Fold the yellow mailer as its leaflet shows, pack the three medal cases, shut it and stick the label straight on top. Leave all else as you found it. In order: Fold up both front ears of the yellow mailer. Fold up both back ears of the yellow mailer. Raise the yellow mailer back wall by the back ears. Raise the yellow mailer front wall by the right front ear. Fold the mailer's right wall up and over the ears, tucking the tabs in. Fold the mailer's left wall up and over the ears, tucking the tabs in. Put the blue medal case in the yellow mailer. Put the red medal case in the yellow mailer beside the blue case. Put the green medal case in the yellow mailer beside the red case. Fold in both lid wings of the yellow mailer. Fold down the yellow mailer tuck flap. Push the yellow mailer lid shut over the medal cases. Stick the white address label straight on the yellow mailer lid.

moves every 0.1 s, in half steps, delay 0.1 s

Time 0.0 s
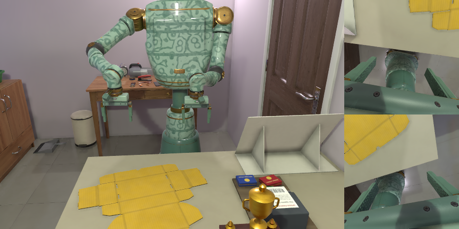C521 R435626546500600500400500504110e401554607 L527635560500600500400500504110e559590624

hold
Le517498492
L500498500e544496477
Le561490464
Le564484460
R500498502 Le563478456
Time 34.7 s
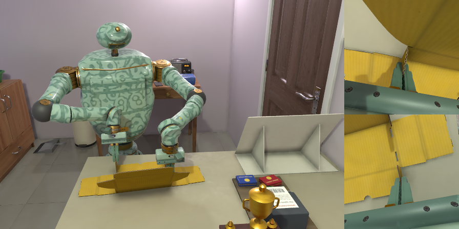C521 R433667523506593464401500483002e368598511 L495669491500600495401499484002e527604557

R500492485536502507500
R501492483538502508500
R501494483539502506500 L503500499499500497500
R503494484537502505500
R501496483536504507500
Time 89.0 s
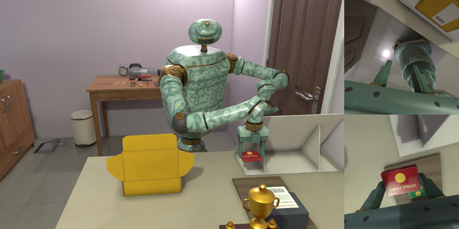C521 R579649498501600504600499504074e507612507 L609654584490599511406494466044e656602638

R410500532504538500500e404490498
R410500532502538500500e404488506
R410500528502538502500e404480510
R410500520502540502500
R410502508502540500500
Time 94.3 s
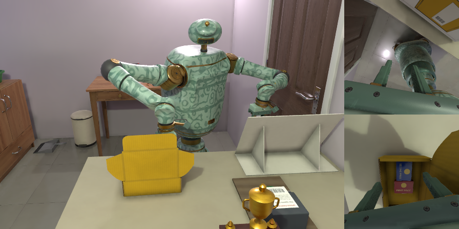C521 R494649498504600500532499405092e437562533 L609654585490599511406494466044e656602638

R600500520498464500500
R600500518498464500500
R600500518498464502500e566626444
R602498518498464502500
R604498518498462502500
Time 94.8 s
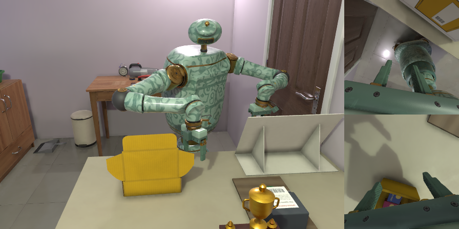C521 R524649504503600500565498424092e449590517 L609654584490599511406494466044e656602638

R600500518498464502500
R598498512496464500500
R592498490496464500500
R588500468498464500500
R582500450498464500500
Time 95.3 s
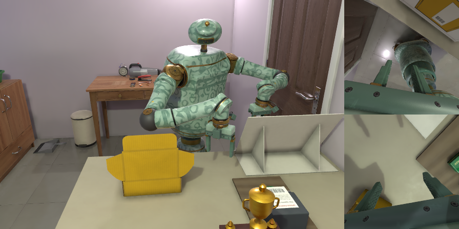C521 R551649505501600499586498450092e477609507 L609654585490599511406494466044e656602638

R578498438498464500500
R576498432498464500500e590520502
R576498430496464500500e596520508
R576500430496464500500
R576498430496464500500
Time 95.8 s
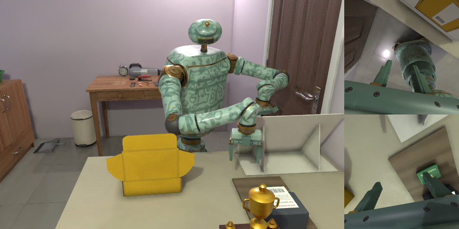C521 R572649488500600498598499481092e502614507 L609654585490599511406494466044e656602638

R574500430496466500500
R568506436496468500500
R546524456496476500500
R524540474496488498500
R508532486496496498500
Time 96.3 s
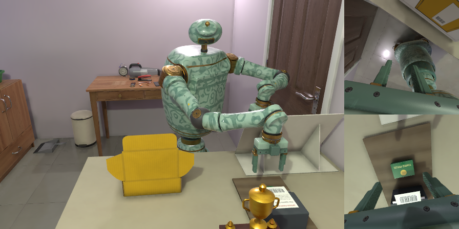C521 R589651474500600498600501508092e529610512 L609654585490599511406494466044e656602638

hold
hold
hold
hold
hold
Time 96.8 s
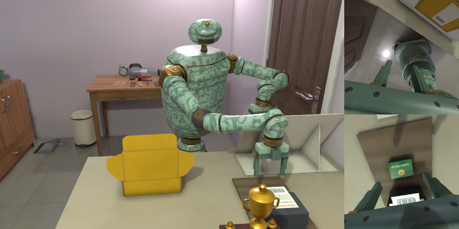C521 R590655472500600496600500510092e530611513 L609654585490599511406494466044e656602638

R496500500
hold
hold
hold
R500526500500502500500
R500554500500506500500
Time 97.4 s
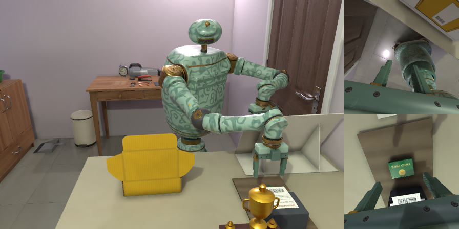C521 R590655472500600496600500510092e530611513 L609654585490599511406494466044e656602638

R500570500500506500500
R500568500500504500500
R500558502
R502542502
R500524500
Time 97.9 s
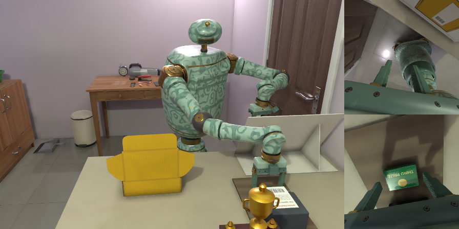C521 R590671472500600497600500506092e531616516 L609654585490599511406494466044e656602638

hold
hold
R498498500500500500479
hold
hold
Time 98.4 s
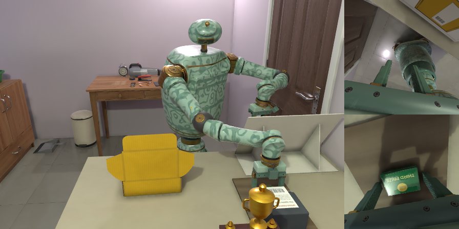C521 R590675472500600497600500506090e532617517 L609654585490599511406494466044e656602638

hold
hold
R500498502500500498495
hold
hold
R500498500
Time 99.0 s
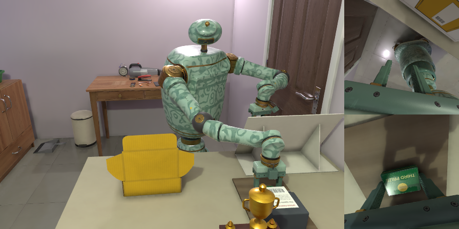C521 R590675472501600497600499506074e531617517 L609654585490599511406494466044e656602638

R500492500
R500464500
R498430500
R498404502
R492398508500502502500
R470416526500512502500
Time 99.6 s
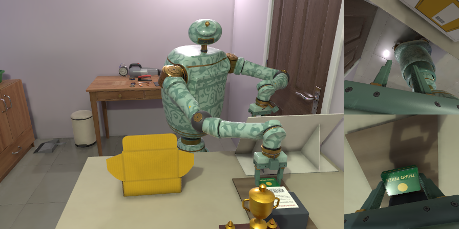C521 R590665472501600496600499506074e530614514 L609654584490599511406494466044e656602638

R446444546502522500500
R426474560502528500500
R418492570502532502500
R414502576504534502500
R412502578504534502500
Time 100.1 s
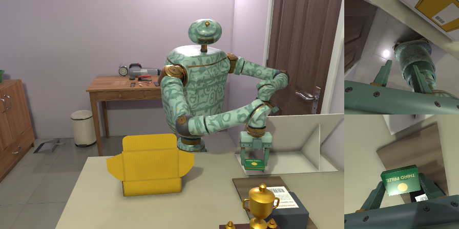C521 R578649482501600495599499489074e510616509 L609654584490599511406494466044e656602638

R412502578504536502500
R412502576504536502500
R408502568504536502500
R402502554504536500500e400474512
R394502530504536500500
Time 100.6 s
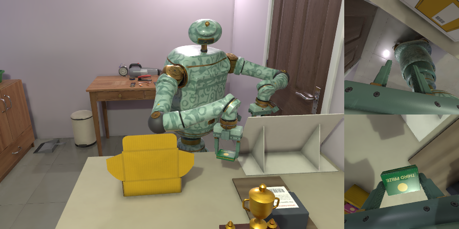C521 R552649503499600495589499455074e482611507 L609654585490599511406494466044e656602638

R390500506502536502500
R388500492502536502500
R388500486502534500500
R388500486502534500500
R388498486500534502500
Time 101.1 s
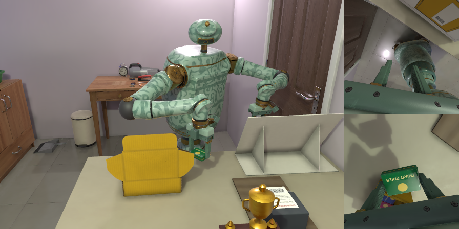C521 R526649505498600497572499431074e453595515 L609654584490599511406494466044e656602638

R392498486500534502500
R392498486500534500500
R390498484500534498500
R390496484500534500500
R390498486500534500500e480450558
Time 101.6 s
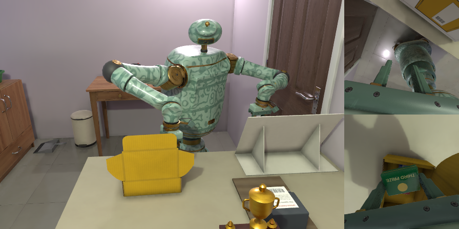C521 R497649501497600498547500412074e438561532 L609654585490599511406494466044e656602638

R392498486500534500500e480466554
R392498486500534500500
R398502486500532502500
R426520486500524502500
R458536486500514502500
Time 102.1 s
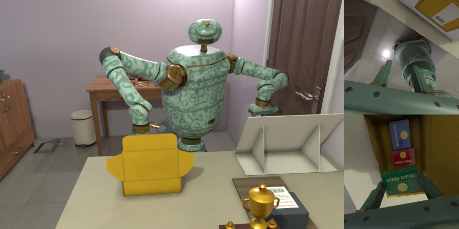C521 R465649497497600499515500401074e434551545 L609654585490599511406494466044e656602638

R482528492
R496510498
hold
hold
hold
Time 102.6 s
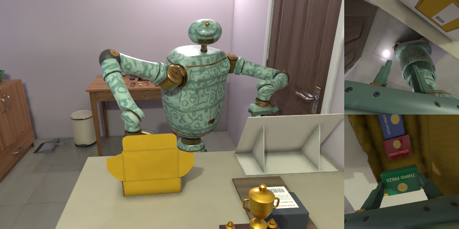C521 R459655495496600500508500400074e433554544 L609654585490599511406494466044e656602638

hold
hold
R502498502
hold
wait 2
R500528496
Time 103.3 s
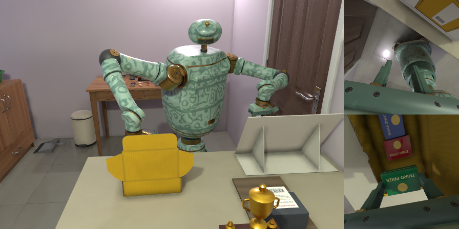C521 R459655495496600500509500400074e434554543 L609654585490599511406494466044e656602638

R500558492
R500576492
R500576498
R500564502
R500546502498500500510
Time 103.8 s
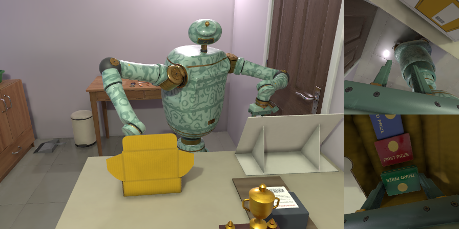C521 R459670493497600500509500400074e435562536 L609654584490599511406494466044e656602638

R500524500500500500509
R500506500500500500500
hold
R500494502
R498470502
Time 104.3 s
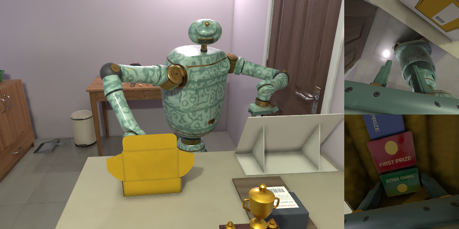C521 R460676493497600500509500400083e436566533 L609654585490599511406494466044e656602638

R498442504e490470528
R498422506
R500412506
R500412512
R498418520
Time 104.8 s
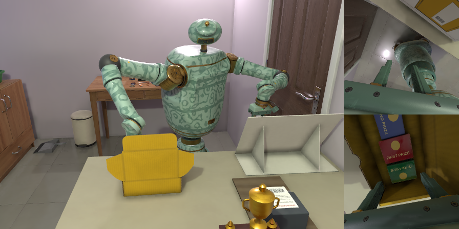C521 R459660494497600499509499400083e434557541 L609654585490599511406494466044e656602638

R496436530
R496456536
R498478524
R500492510
hold
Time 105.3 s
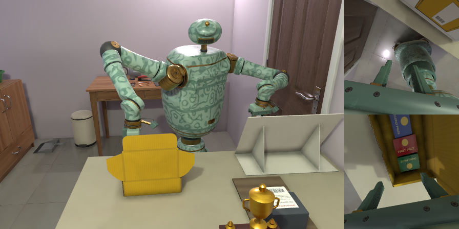C521 R459646501497600499509499400083e433546552 L609654585490599511406494466044e656602638

hold
hold
B499497497
B497493491
B494487483
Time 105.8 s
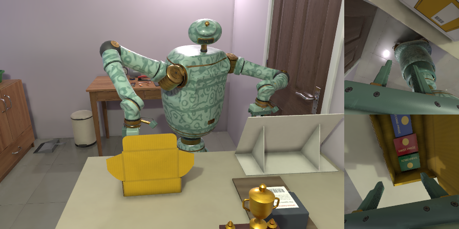C521 R458645501497600499508500400083e433546552 L608654584490599511406494466044e656602638

B491482477
B489477471
B487473465
B486470460
B484466457
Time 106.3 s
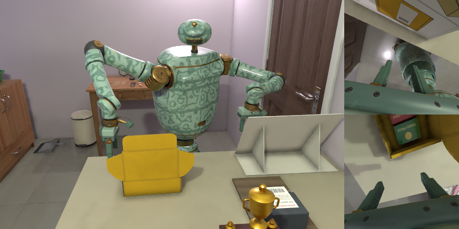C521 R435645505497600500499500400083e414546558 L592654573491599512403494475044e644602622

B482463453
R498500500 B481461450
B480460447
B479459446
B479458446
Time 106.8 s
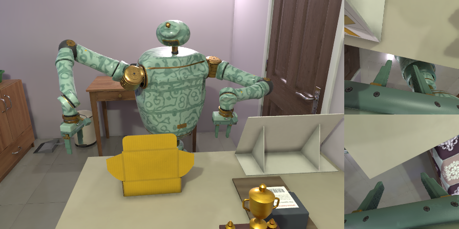C521 R387646519497600501479500402083e381546573 L554654555494599514400494495044e619602595

B480459447
B480460448
B481462450
B483464454
B484467458
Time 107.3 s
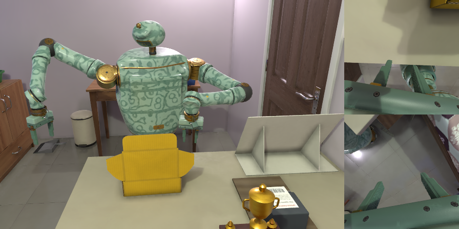C521 R343646543497600501460500408083e348546597 L515654545497599514401494514044e585602572

B486471463
B488475467
B490479473
B492484479
B495489486
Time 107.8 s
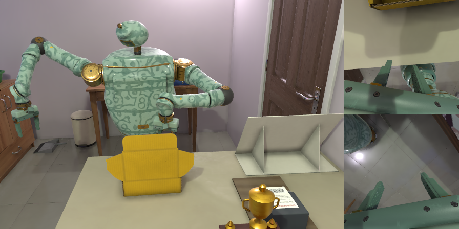C521 R320646560497600501450500413083e328546617 L490654543498599515404494526044e560602560

B498494493
hold
hold
hold
hold
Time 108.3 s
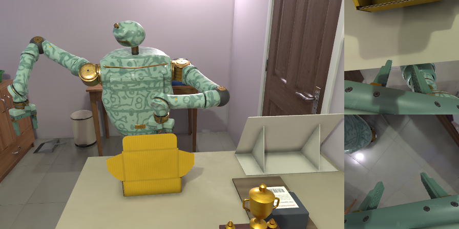C521 R315645565497600502448500415083e325546621 L485654543498599515404494528044e555602558

hold
hold
hold
E509501
E532502
E565505
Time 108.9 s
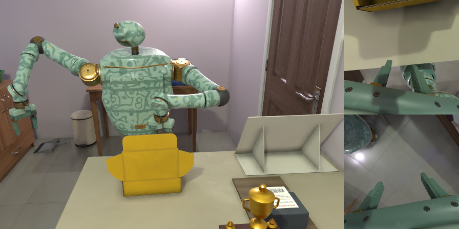C521 R315646565497600502448500415083e325546621 L485654543498599515404494528044e555602558

E598507
E623509
E636510
E633510
E615508
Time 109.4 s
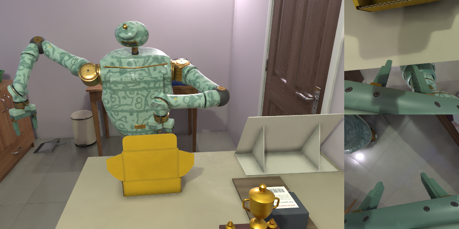C521 R315646565497600502448500415083e325546621 L485654543498599515404494528044e555602558

E585506
E550504
hold
hold
hold
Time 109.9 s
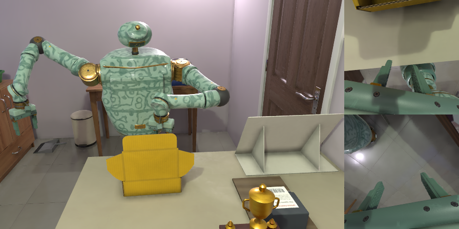C521 R315646565497600502448500415083e325546621 L485654543498599515404494528044e555602558

hold
hold
hold
R527494482499496497461 L520490479493512508500
R557490462499492496500 L539482458487522514500
R578486450500490494500 L548480451483526518500
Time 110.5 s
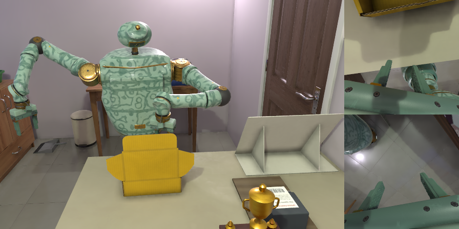C521 R319645562498600501449500414065e325546620 L488653539495599511406492534044e557602559

R586484445498488493500 L549480449482528517500
R589486443498486493500 L547478448482528517500
R589486443499486491500 L547476448483528520500
R589484442497488491500 L547476448483528520500
R589484442497488491500e479548444 L546478450482528517500e519518532
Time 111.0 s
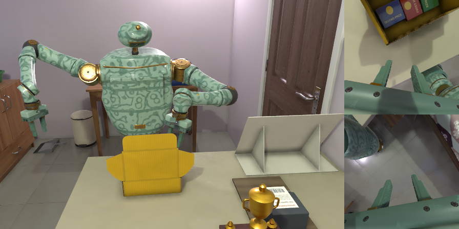C521 R342641547505600500460502409044e321549608 L500647525479598499421483558044e567605570

R589484442498488493500 L546478450482528517500
R585486442498488493500 L543478453483526518500
R570488454498490493500 L536482462487522514500
R554490465498492493500e489594456 L526486473488516511500
R543492472497494495500e492650461 L520486477491512508500
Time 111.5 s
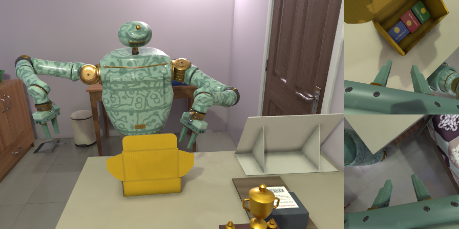C521 R363637533511599500469503405044e316566592 L512642513463593493439482577044e571608576

R539492473497496495500e508676456 L520488479491512508500
R551490462497494495500e536654432 L527484469488518511500
R576486450497488495500e554604404 L539480460487524514500
R593482438497484495500 L542476451483526518500
R593482438498486493500 L536476444481528519500
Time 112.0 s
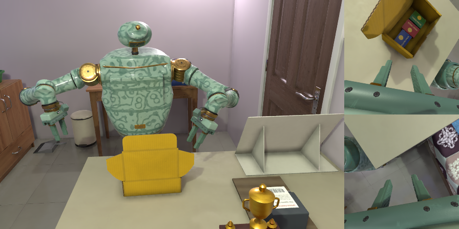C521 R379635522516599500476503403044e322603575 L519637505452587490455485588044e571609576

R589482442496488492500 L526476441481528519500
R589484443496488492500 L517476436482528517500
R589484443496488492500 L512476432482526517500
R587484443497488491500e580514432 L508476433483526518500
R589484443497488491500e586512438 L495490446485522514500
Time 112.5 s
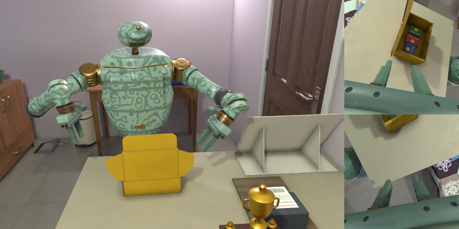C521 R401631507521598500487503401044e341609551 L525632489436577491479493597044e562607565

R588486441497488491500e589506443 L481508462489514509500
R586486438497488491500e585494448 L482514479494506504500
R581488435497488491500e585488455
R572490425496488492500e591490461
R561494419496488492500 L499498502
